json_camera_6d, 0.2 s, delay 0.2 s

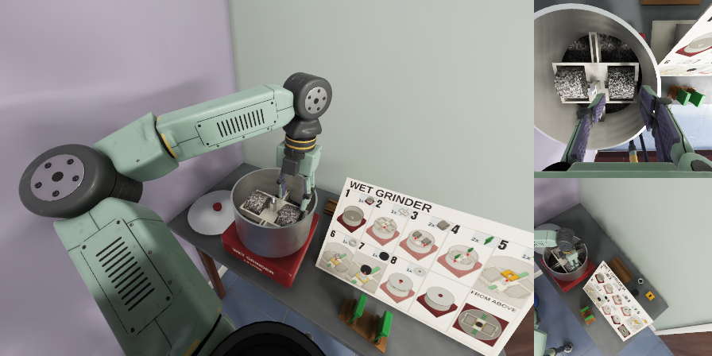R 70 47 469, 1 79 61, 85 32 -41, 56. Base. Camera 581, 0 -78 -62
{"arm": {"position": [0.070, 0.047, 0.469], "rotation": [0.521, -0.527, 0.671, 0.853, 0.317, -0.414], "gripper": 0.056}, "base": [0.000, 0.000, 0.000]}

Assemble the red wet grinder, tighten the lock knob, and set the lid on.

{"arm": {"position": [0.109, 0.058, 0.409], "rotation": [0.549, -0.515, 0.658, 0.836, 0.340, -0.431], "gripper": 0.033}, "base": [0.000, 0.000, 0.000]}
